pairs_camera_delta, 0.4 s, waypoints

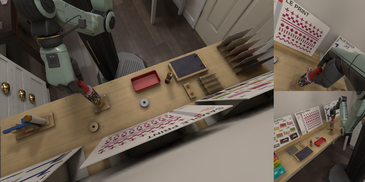R -217 -25 518, 4 36 93, 9 93 -37, 15, tips 19 31 149, 21 78 151, 8 53 85, -13 49 76. Base. Camera 740, -4 -36 -93

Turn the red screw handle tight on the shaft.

position x=+0 y=+0 z=+0 grip=-8 thumb thumb_x=-19 thumb_y=+7 thumb_z=+0 index index_x=+17 index_y=-7 index_z=+0 middle middle_x=+0 middle_y=+0 middle_z=+0 ring ring_x=+0 ring_y=+0 ring_z=+0
